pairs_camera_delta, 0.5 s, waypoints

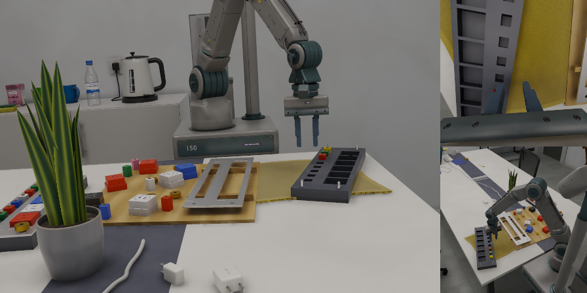R 228 -13 1207, 7 97 22, -99 4 15, 31. Base. Camera 355, -7 -97 -22

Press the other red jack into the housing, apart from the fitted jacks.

position x=-164 y=+35 z=-106 rotation rx=-2.1 ry=-32.0 rz=-7.3 | base forward=+0 left=+0 turn_left=+0.0
